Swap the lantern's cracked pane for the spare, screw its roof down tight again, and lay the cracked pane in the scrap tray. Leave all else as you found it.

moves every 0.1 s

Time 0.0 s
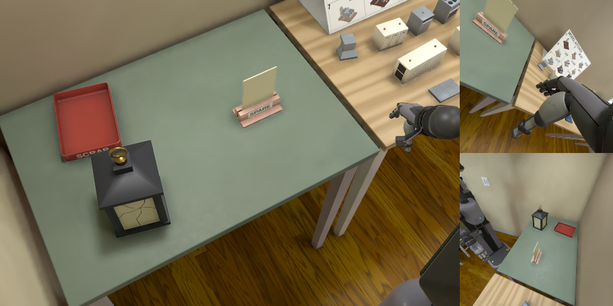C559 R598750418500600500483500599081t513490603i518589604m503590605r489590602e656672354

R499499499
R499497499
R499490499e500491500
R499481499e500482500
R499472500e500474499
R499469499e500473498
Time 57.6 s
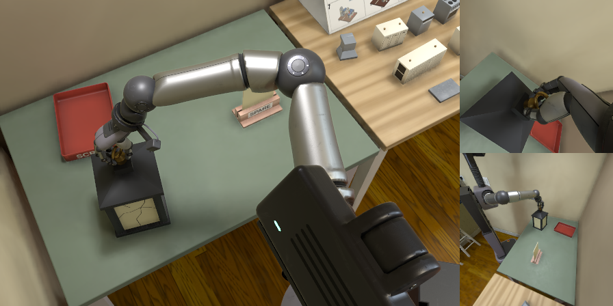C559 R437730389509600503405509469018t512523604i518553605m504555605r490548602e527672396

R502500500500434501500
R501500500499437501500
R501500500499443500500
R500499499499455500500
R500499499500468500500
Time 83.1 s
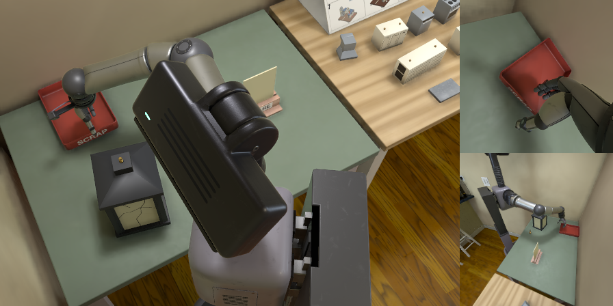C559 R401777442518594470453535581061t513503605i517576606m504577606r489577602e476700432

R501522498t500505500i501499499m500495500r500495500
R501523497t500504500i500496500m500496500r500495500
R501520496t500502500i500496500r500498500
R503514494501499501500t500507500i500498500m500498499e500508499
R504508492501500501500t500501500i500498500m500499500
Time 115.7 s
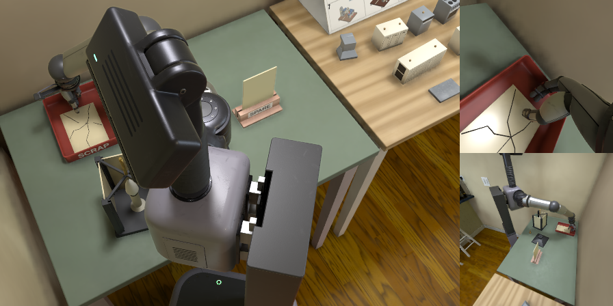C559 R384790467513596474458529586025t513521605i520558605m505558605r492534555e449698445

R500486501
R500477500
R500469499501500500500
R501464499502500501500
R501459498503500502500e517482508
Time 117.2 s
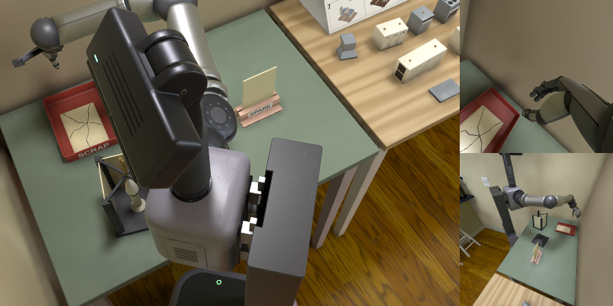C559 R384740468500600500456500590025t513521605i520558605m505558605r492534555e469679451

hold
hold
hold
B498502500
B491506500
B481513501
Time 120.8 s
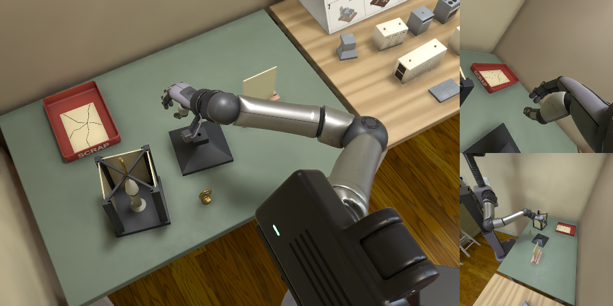C559 R462742429467593516439466572018t513524604i520554605m505555605r492534556e567715388

R565504543504498503500e541494475
R562503544498503495500e527475489
R561503544494507489500e516469498
R559502543490511484500e506470504
R557503542488513481500e497478508
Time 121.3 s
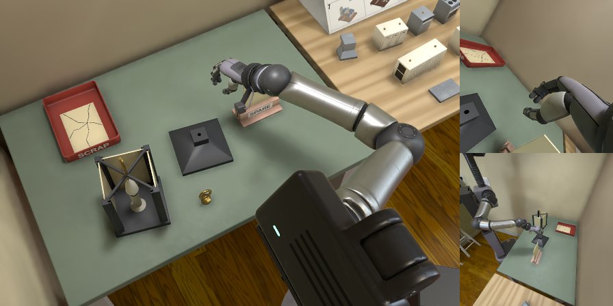C559 R493744451472595516440470574019t512524604i520554605m505555605r492534556e580707382

R553502540487513481500
R548502536488512482500
R537502527491510486500
R526501518494507490500
R515500510496504494500
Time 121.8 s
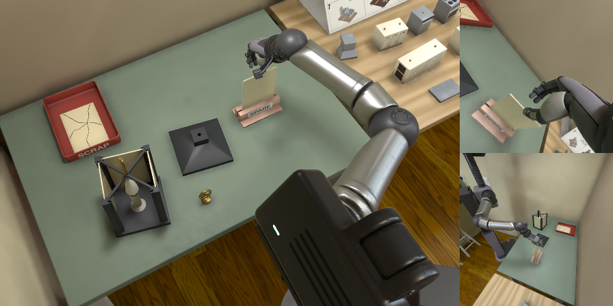C559 R514746465497600502449497586019t512524604i520554605m505555605r492534556e575701386

R508500505498502496500
R503500502
hold
hold
R499499499
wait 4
R498499500
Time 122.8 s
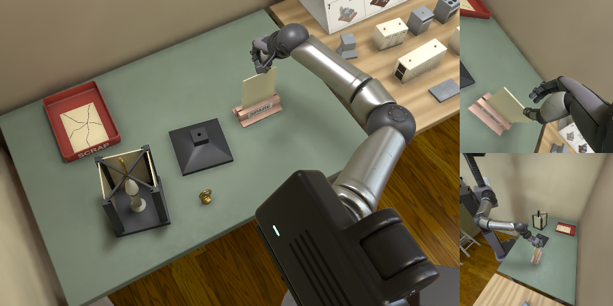C559 R516746467500600500451500587019t512524604i520554605m505555605r492534556e574700387

hold
hold
hold
hold
R497508495500501500500
R496516493
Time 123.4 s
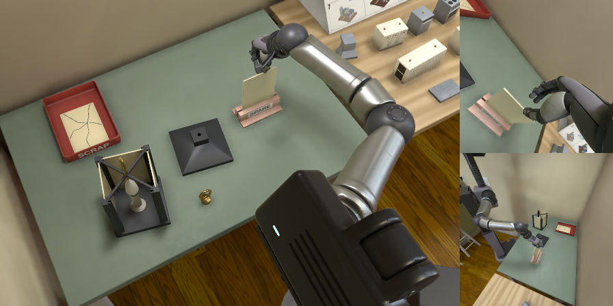C559 R516746467500600500451500587019t512524604i520554605m505555605r492534556e574700387

R496522494
R498522496
R499515498
hold
R499501499
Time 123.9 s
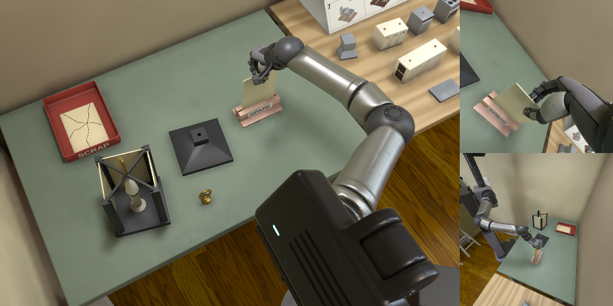C559 R515754465500600500451500587019t512524604i520554605m505555605r492534556e574701387

hold
hold
Rt500505500i500496500m500496500
hold
Rt500505500i500496500m500496500
Rt500504500i500496500m500496500
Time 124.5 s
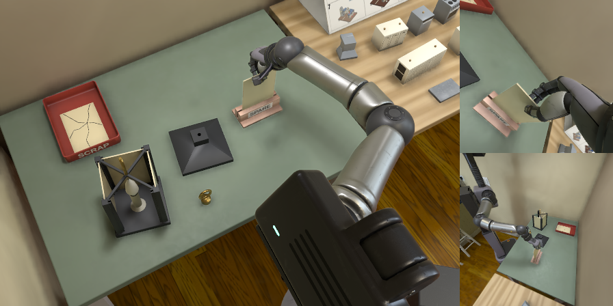C559 R515754465500600500451500587009t513529604i520550605m505551605r492534556e574701387

Rt500504500i500496500m500496500
Rt500504500i500496500m500496500
Rt500504500i500495500m500495500
Rt500504500i500495500m500495500
R499494499t500501500i500497500m500499500
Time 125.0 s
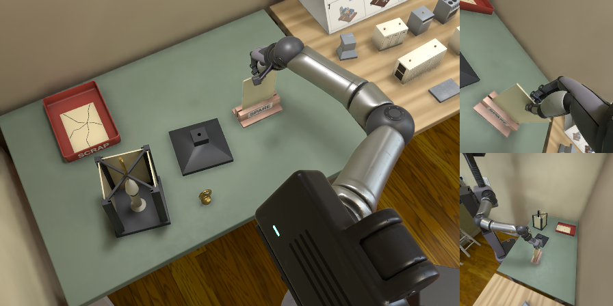C559 R515754465500600500451500587000t513532605i520545606m505545606r492534556e574701387

R500484499t502516493i498494497m499494496r500500498
R499473499t504531483i496487493m499487492
R500465499t506539474i495481489m499482488r500500497
R498459496t506536475i497480489
R495455492500501500500i498480489r500500498
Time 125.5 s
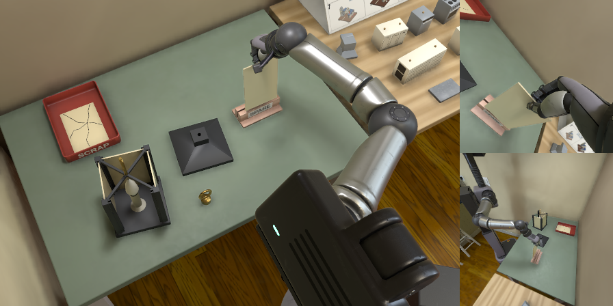C559 R515741465500600500451500587000t513536603i519545605m504544605r492534553e574699387

R487456480500502501500m499482488r500500498
R477462463500503501500t506535476r500500498e506498496
R468468450500504502500e507500495
R463471443501504502500r500500498
R462473441501504502500
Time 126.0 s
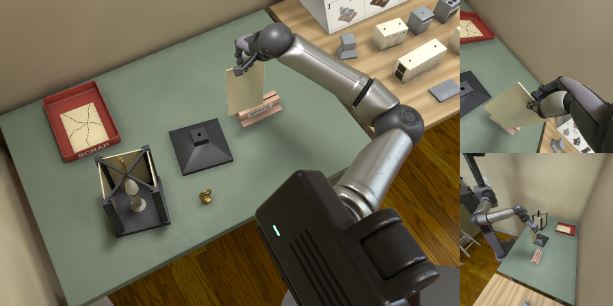C559 R503726447497600501456498590000t513536603i519545605m505544605r492534550e577698385

R462474441500504501500
R462474441500505501500r500501498
R462474441500505502500
R462473441500504502500
R462473441500504502500
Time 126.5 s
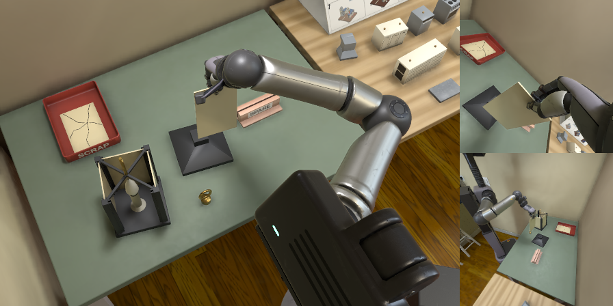C559 R487714421495600502462496593000t513536603i519545605m505544605r492535548e571695389

R462473441500504502500r500501499
R462474441500505502500
R461476442500505502500
R458480444500504502500
R453485448501504502500
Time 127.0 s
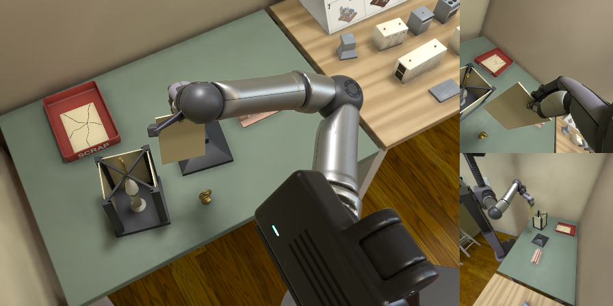C559 R469704396492600503469495595000t513536603i519545605m505544605r492536547e549691398

R448492452500504501500
R445497457500504501500e429481496
R446501462501504502500
R455502469501503502500
R467502477501502502500e465485489
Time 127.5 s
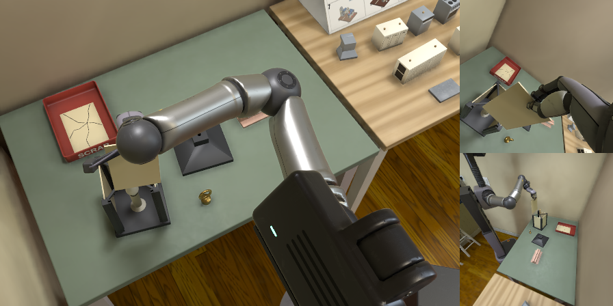C559 R446704380490599504475493597000t513536603i519545605m505544605r492536547e519684397

R479501486500501501500e480487492
R489499492e490490495
R495499496t505535477e496496498
R498499497e499497499
hold
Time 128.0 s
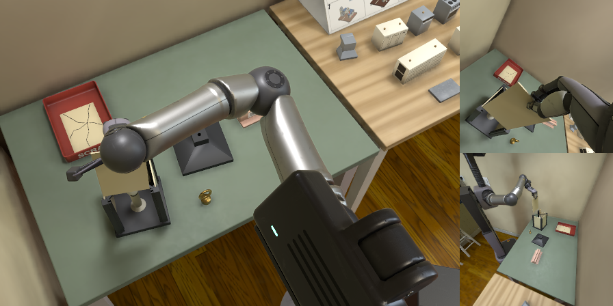C559 R442704377490599504475493597000t513536603i519545605m505544605r492536547e513680394

hold
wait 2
R501499499
hold
R502499499
hold
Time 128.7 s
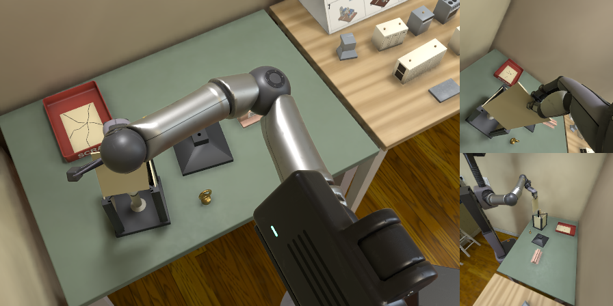C559 R442704377490599504475493597000t513536603i519545605m505544605r492536547e513680394

R502499499
hold
hold
hold
R501503497503499501500
R501507496505498502500
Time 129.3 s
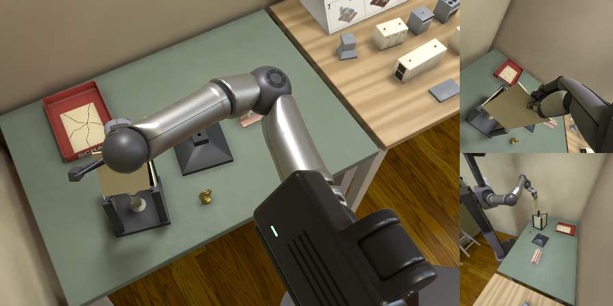C559 R443705377489599505475492597000t513536603i519545605m505544605r492536547e514680394

R501510496505498502500e503500501
R501510497e504498501
hold
Rt504534478
hold
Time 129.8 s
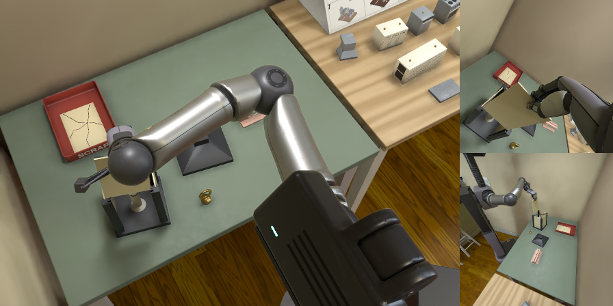C559 R443708376487599509474488596000t513536603i519545605m505544605r492536547e514680395

hold
hold
hold
hold
R500501499
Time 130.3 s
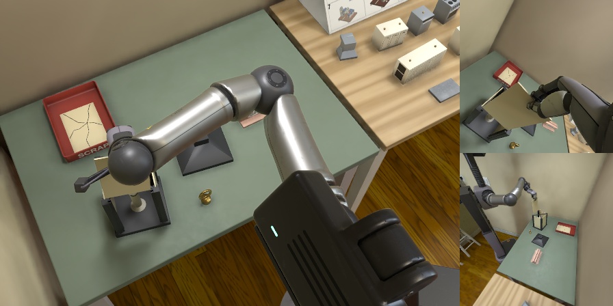C559 R443708377488599509474488596000t513536603i519545605m505544605r492536547e515680395

R499503499
R499504499e501497500
R500504499e501495499
R502503499e502495499
R503503499e504496500
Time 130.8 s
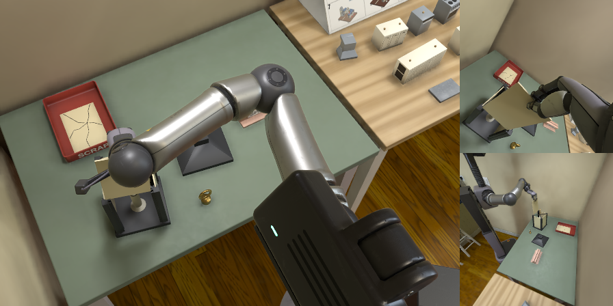C559 R443710377488599509474488596000t513536603i519545605m505544605r492536547e515679395

R504502500e505498501
R504501500e505498501
R503501499500500499500e503499501
R501501499e501498500
R499502498501500498500
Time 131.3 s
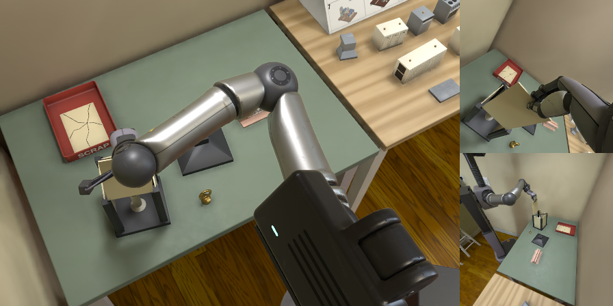C559 R444711377488599509474488596000t513536603i519545605m505544605r492536547e516678395

R496503497501500497500
R494504497502499496500
R493505496501499495500
R492504496501499495500e490493495
R493504496501499496500e491491494
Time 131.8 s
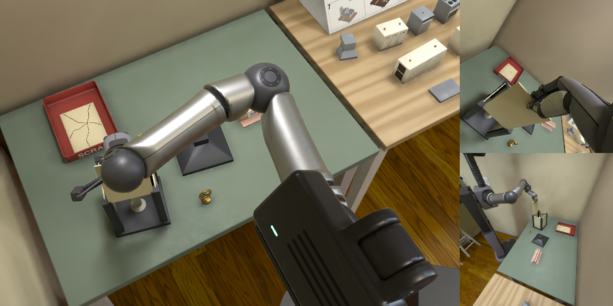C559 R441714376495599511472488595000t513536603i519545605m505544605r492536547e512676393

R495501497
R498500498
hold
hold
R500507499
R500515498501500499500e499497499
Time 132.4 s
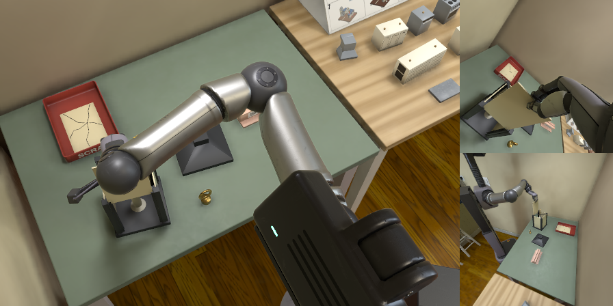C559 R440715376496599511471488595000t513536603i519545605m505544605r492536547e511674392

R500523498
R500526498
R500530499
R500534499
R501536499
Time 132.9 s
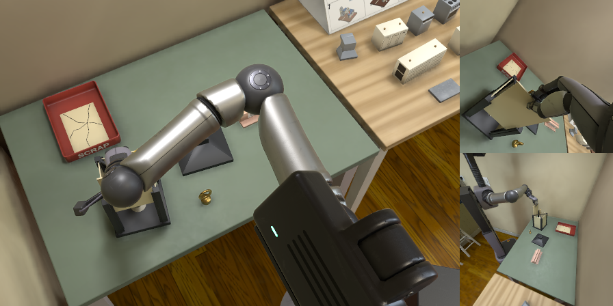C559 R440727376497599512471488595000t513536603i519545605m505544605r492536547e509676392

R500537499
R500537499
R501537499t503534479m498481487
R501534499e494513500
R501531499e493513499
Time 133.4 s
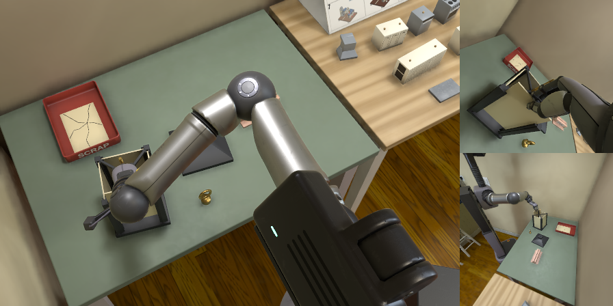C559 R440744376497599512471488595000t512535604i519544605m505544605r492536547e506681392

R500524499e494512499
R500517499e497507500
R500511499
R501509499
hold
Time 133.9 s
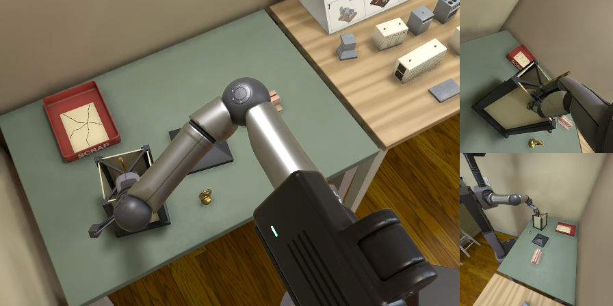C559 R440752376497599512471488595000t512535604i519544605m505544605r492536547e504684391

hold
hold
Rt502527485i497485492m499486491
Rt500510496i499495498m500495497
Rt500499500i501501500m500501500
Rt500498500i501502500m500502500
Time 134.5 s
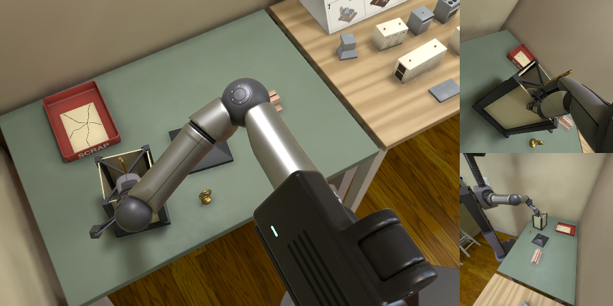C559 R440753376497599512471488595000t512534604i519545605m505545605r492536547e504684391

R500500499t500497500i500503500m500503500
Rt500496500i500504500m500504500
Rt500494500i500505500m500505500r500499504
Rr500498505
Rr500498506
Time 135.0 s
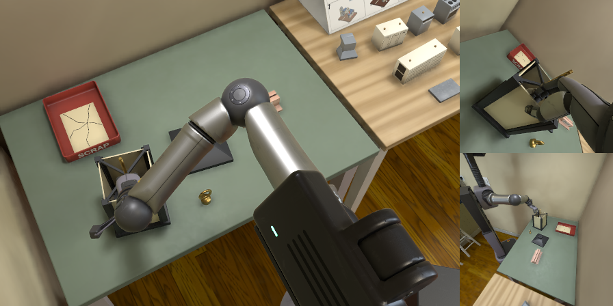C559 R440753376497599512471488595010t512528604i520551605m505551605r492535549e504684391

Rr500499505
R500497499
R500489499
R501479499
R501473498
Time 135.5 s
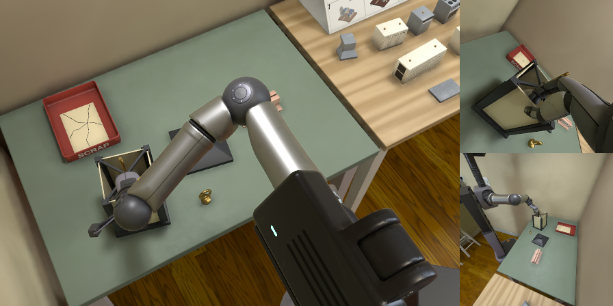C559 R440750376497599512471488595013t512526604i520552605m505552605r492534555e505683391

R501473499
R500481499
hold
hold
hold
hold
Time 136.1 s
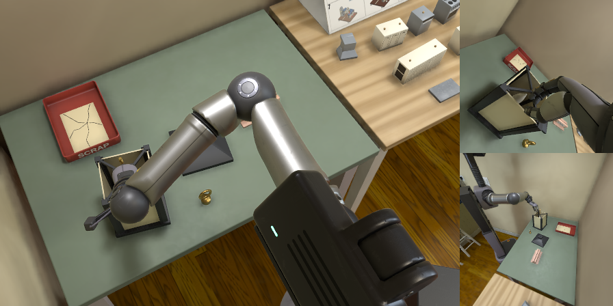C559 R440743376497599512471488595013t512526604i520552605m505552605r492534555e506681392

hold
R510498500500495500500t500491500i500509500m500509500
R522497502499489499500t500482500i500518500m500518500
R537495505499482499500t500481500i500518500m500519500
R548495508498476499500m500512500
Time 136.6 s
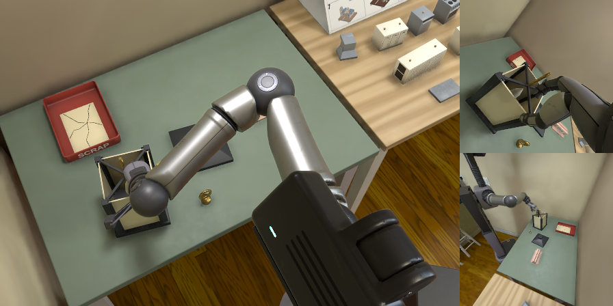C559 R446742377497599511460489591044t512512604i520568606m505568605r492534555e516682395

R552497513498471499500
R551502518498468499500
R542510528498467498500e603558484
R532518538498466497500e589548473
R522525549499466497500
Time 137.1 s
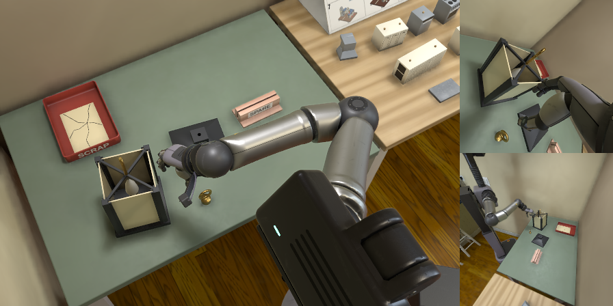C559 R467746389495600504419494559054t512505604i520572605m505573605r492534555e558703395

R515530556500466497500
R512532559500465498500
R511533560500465498500
R510533560500466499500
R510532558500467498500
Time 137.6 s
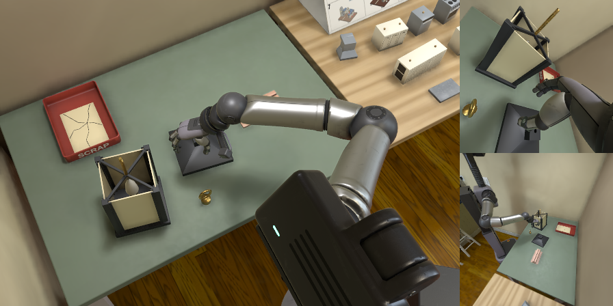C559 R473761415498600500401498511054t512505604i520572605m505573605r492534555e567705390

R508529553500469499500e469499514
R507525547500472499500
R505519537500477500500
R504513527501483500500
R503506515
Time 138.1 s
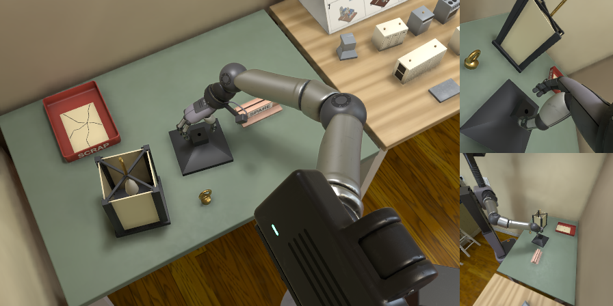C559 R476771432500600499403500475054t512505604i520572605m505573605r492534555e553703396

R502502506501496500500
hold
R500499499
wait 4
R499499498
hold
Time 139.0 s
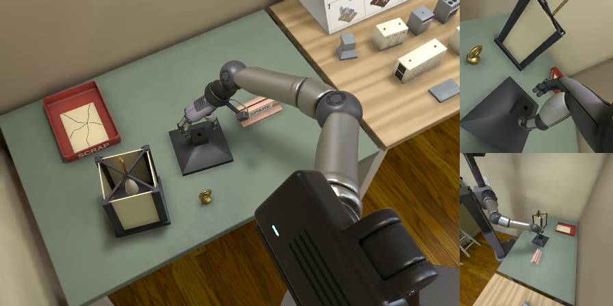C559 R476771433500600500404500473054t512505604i520572605m505573605r492534555e551702397

hold
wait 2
Rt500499500i500503500m500501500r500500501
Rt500494501i499508501m500505501r500498512
Rt500488501i499513500m499511501r499509533
Rt501487499i498512499m498514500r498539545
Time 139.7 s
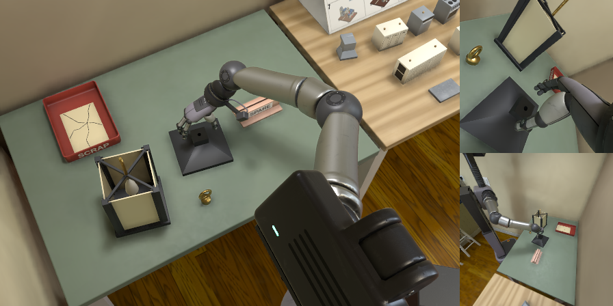C559 R476771433500600500404500473069t512499605i519581606m505578606r491532570e550702397

Rt501491498i499508498m498512499r498554533
Rr499545512
Rr500520499
Rr500509498
R500500499t500508501i500496501m500496500r500499499
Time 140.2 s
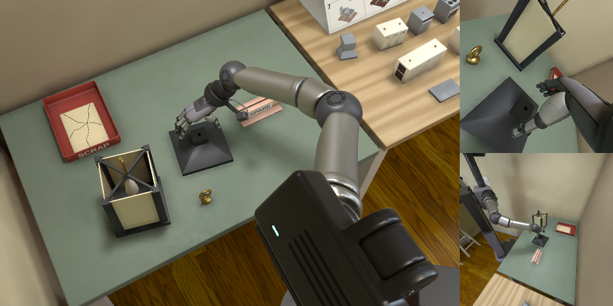C559 R476771433500600500404500473081t513490603i518589604m503590605r490588602e550702397

R499509500500497499500t500516501i500488501m500488500r500489500
R498517501500495499500i500487501m500488500
R499522502500495499500t499505500i500489500m500488500r500490500
R500521503t499503500i500496500m500495500r500496500
R501514501t500502500i500501500m501500500r500497500
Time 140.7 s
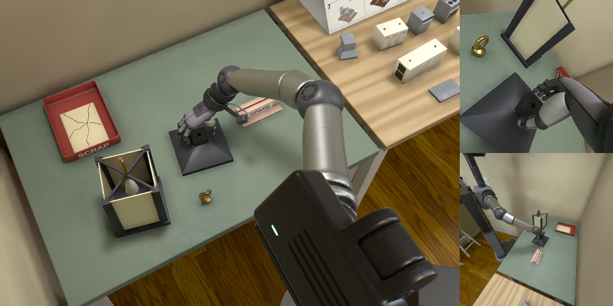C559 R476779434501600500405501468057t512505604i518574606m503575605r490574602e541696399

Rt500507500i500499500m500501500
R500501499t500501500m500498500
Rt500505500i500497500
Rt500497500i500499500
Rm500499500
Rt500504500i500497500m500496500r500496500
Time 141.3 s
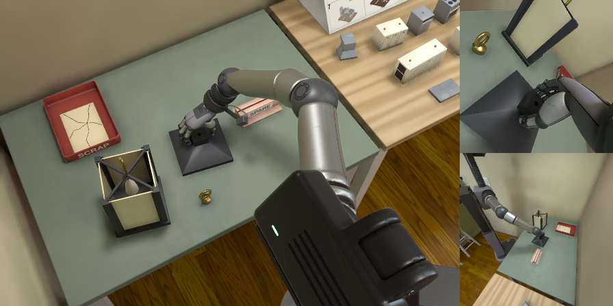C559 R476780434501600500405501468053t512507605i518572606m503573605r490573602e537695399

Rt500505500i500496500m500495500r500495500
Ri500496500m500495500r500495500
Rt500504500i500496500m500495500r500495500
Rt500504500i500495500m500495500r500495500
Rt500504500i500495500m500495500r500495500
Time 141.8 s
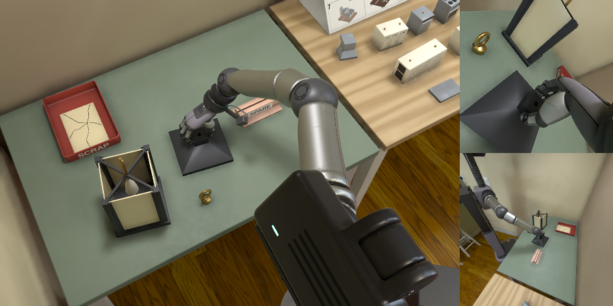C559 R476780434501600500405501468040t513514605i518566606m504566605r490565602e537695399

Rt500504500i500494500m500495500r500495500
Rt500501500i500499500m500499500r500499500
Rt501512498i500495499m500498499r500498499
Rt502523494i499489497m500495498r500497499
R500496499t502529491i499484496m500492498r500496499
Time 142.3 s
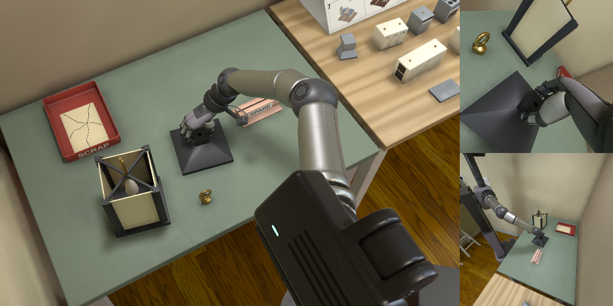C559 R476780434501600500405501468036t513515604i518563605m503563605r490563602e538695399

R500487498
R500477497t501528492i500482496m500491498
R499467496
R498460495t501528491
R496450493501501500500
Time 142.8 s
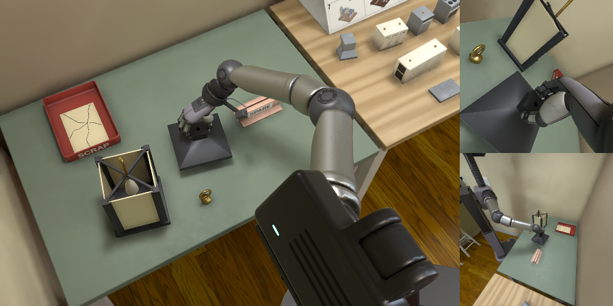C559 R475770433500600499405500468034t513516604i518563605m503563605r489563602e548702398

R494442491
R491434489501501500500
R489430487
R489429486500501500500
R488429485500502500500
